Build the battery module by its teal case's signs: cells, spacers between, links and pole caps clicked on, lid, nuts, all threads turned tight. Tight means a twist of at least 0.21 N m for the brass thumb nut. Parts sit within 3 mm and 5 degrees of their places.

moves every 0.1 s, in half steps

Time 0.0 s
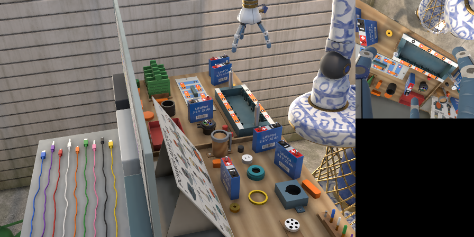C533 R561641603500600499519499402142t500418647i571541647m429541647e640576590

hold
R500494500
R500480500e500482500
R500464500e500464500
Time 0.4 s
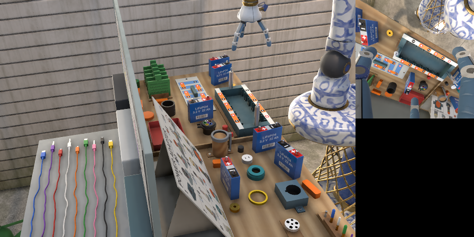C533 R560638603500600499519499402142t500418647i571541647m429541647e640575590

R500454500e500454500
R500454500e500456500
R500460500e500456500
R500474500e500466500
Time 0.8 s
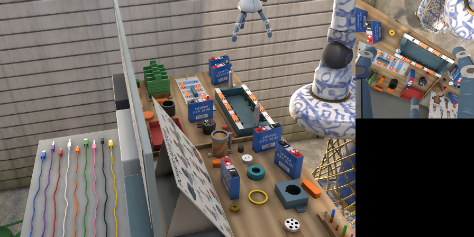C533 R561629603500600499519499402142t500418647i571541647m429541647e640566590

hold
hold
hold
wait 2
R500498500t500505500i496498500m504498500
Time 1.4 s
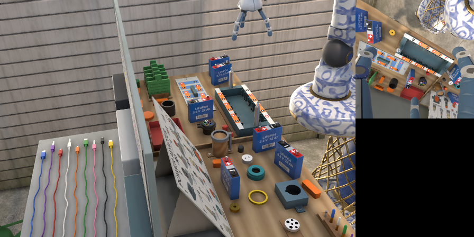C533 R560629603500600499519499402142t500418647i571541647m429541647e640564590

R500496500t500510500i491495500m509495500
Rt500512500i490494500m510494500
Rt500510500i491495500m509495500
Rt500507500i491495500m509495500
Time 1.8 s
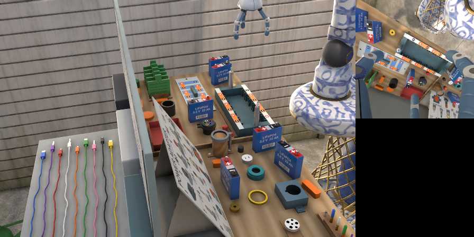C533 R560628603500600499519499402121t500432647i559534647m441534647e640564590

Rt500505500i491495500m509495500
Rt500505500i491495500m509495500
Rt500506500i491495500m509495500
Rt500507500i491495500m509495500
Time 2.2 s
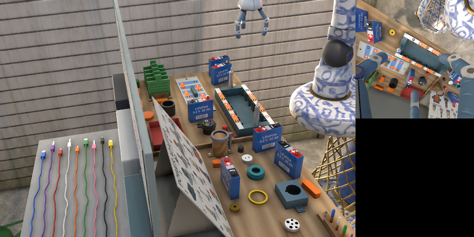C533 R560628603500600499519499402100t500438647i549528647m451528647e640564590

R498500504500506500500t500508500i491494500m509494500
R493500505502516501500t500508500i490494500m510494500
R486502511504530502500t500508500i490494500m510494500
R480506517505544503500t500508500i490494500m510494500
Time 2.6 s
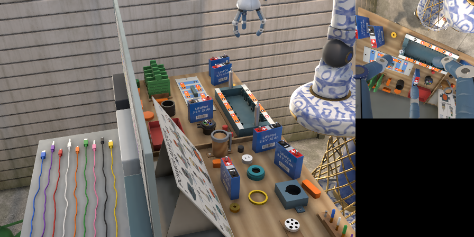C533 R558629604500600501503501400077t500448647i538522647m462522647e639564589

R475510523507558504500t500508500i495497500m505497500
R469514529507570504500t500510500i495497500m505497500
R464518535507582504500t500512500i496498500m504498500e454504481
R459526544508590506500t500506499i491495498m509495498e449508489
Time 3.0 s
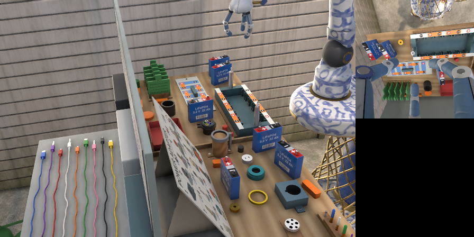C533 R552632611500600507451506413059t500460647i532518647m468518647e631564585

R459534553507598508500t500501499i499499499m502499499e445510498
R459542558504604509500t500503500i500500499e441514505
R461548563503608508500e437516517
R466554570500606509500i501501500e441520528
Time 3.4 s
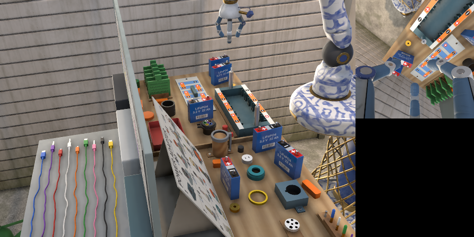C533 R543641623502600510405504470055t500463647i530517646m470517646e618567586

R471558573500606509500e445522537
R477560574497604510500i500500501e450524544
R483560572495600509500e459524549
R487558568495592509500e467524551
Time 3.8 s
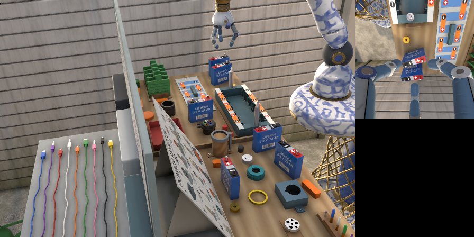C533 R538654639502600506410500543055t500464647i531518647m470517646e606573595

R493552562496584507500e474522550
R497546553495572506500e482520547
R499538545495560506500e488518541
R500530534495546504500e492514532
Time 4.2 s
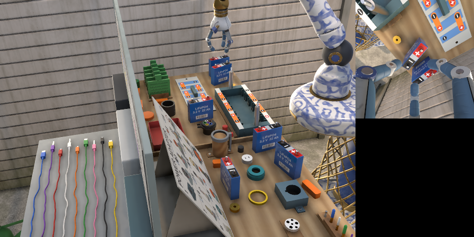C533 R537662648501600501438499579055t500464647i531518647m470517646e602577605

R501520523496532503500e495508522
R501508512499516502500e499504511
R500502504
hold
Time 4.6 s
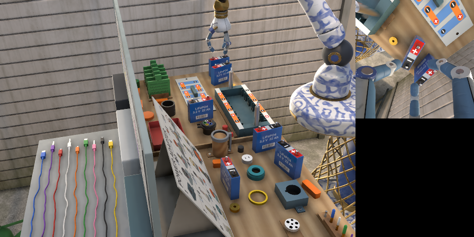C533 R537665651500600500451500587055t500464647i531518647m470517646e601579608

hold
R501514498500500500500
R501530498
R500536500
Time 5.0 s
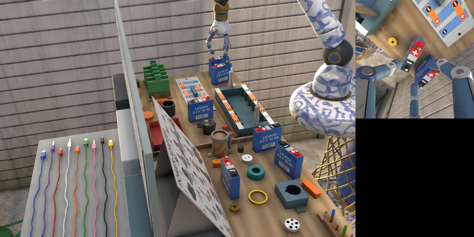C533 R537669651500600500451500587055t500464647i531518647m470517646e601579608

R500532500
R500520500
hold
hold
hold
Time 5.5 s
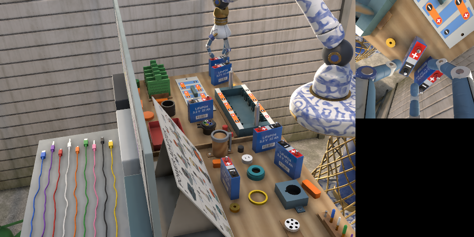C533 R537673651500600500451500587055t500464647i531518647m470517646e599580609

R501512498500498500500
R503526499
R502534501500498500500
R500534500500498500500
